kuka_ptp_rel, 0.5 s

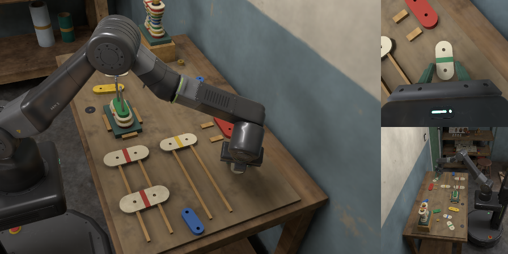R joints 25 57 53 33 70 84, 679 -220 32, 26 44 -86, 86 -51 0, 53. Torso joints 372. Camera 250 -843 823, 29 69 -67, 93 -36 4

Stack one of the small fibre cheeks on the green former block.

PTP_REL {A1 0.00, A2 0.36, A3 -0.02, A4 0.10, A5 -0.17, A6 -0.16}
GRIP(32.0)
